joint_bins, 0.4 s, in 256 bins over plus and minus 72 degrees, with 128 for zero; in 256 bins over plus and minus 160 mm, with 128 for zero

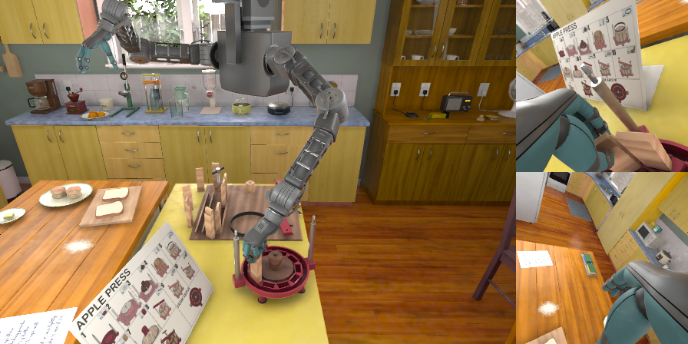R joints 92 43 -63 97 -115 94 -133, 602 -198 1525, 0 0 -100, 100 0 0, 96, tips 15 -12 123, 21 106 124, 4 106 125, -13 107 122. L joints 46 65 -83 66 109 -18 -29, 540 519 1012, -1 -1 -100, -98 19 0, 13, tips 15 -32 124, 24 -60 125, 7 -59 125, -10 -43 56. Torso joints 738. Base. Camera 1124 1054 1692, -67 -60 -44, -67 74 0

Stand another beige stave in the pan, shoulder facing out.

128 128 128 128 128 128 128 255 128 128 128 128 128 128 128 128 128 128 128 128 128 128 128 128 128 128 128 41 127 141 131 129 122 130 128 120 131 128 128 128 128 128 128 128
